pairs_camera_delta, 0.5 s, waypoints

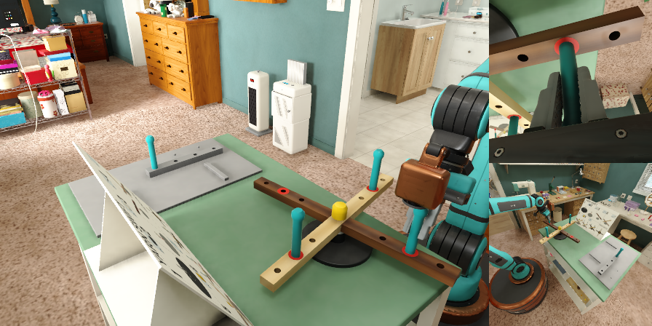R 317 123 657, -28 94 19, 70 33 -63, 17. Camera 555, -3 -88 -48

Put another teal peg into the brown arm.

position x=+0 y=+1 z=+0 rotation rx=-0.1 ry=+0.4 rz=+0.3 grip=+37
